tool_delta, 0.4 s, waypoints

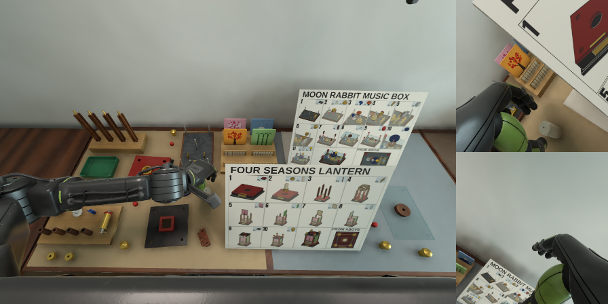R 290 111 434, 0 100 -1, 0 1 100, 96, tips 15 -12 123, 21 106 124, 4 106 125, -13 107 122, -28 104 102. L -70 577 270, 1 100 0, -42 0 -91, 46, tips 15 -16 124, 23 -77 125, 6 -77 125, -10 -40 66, -22 -39 60. Base. Head 0 55. Camera 683, 0 82 57, 100 0 0

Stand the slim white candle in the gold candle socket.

R500500500t500500500i500500500m500500500r500500500 L497498551499499500501t500500500i500500500m500500500r500500500l500500500 B500500500 E499499
